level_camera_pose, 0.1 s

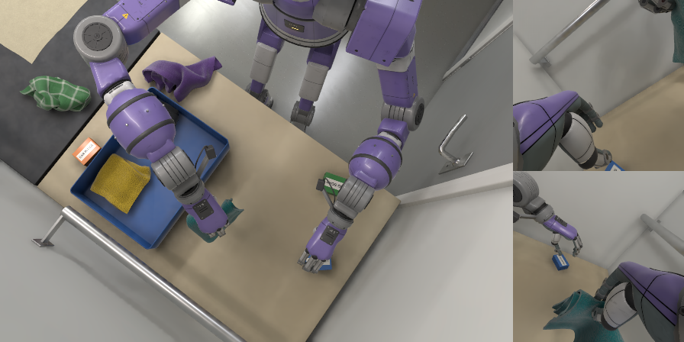R -94 1067 49, 1 100 -4, 55 -4 -84, 4, tips 14 41 122, 20 61 126, 4 61 125, -12 55 122. L 135 1178 -43, -20 91 -35, 46 41 79, 39, tips 15 -20 125, 21 -74 125, 4 -74 125, -12 -75 122. Base. Camera 1302, 0 99 15, 100 0 0
R476767262501600496555496416004t500500500i500500500m500500500r500500500 L534795239480591465546541579039t500500500i500500500m500500500r500500500 B500500500

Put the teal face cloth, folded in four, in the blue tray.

R473766266502600497544496410000t505523489i499482493m501490496r500499500 L534794239480591465546540579040t500501500
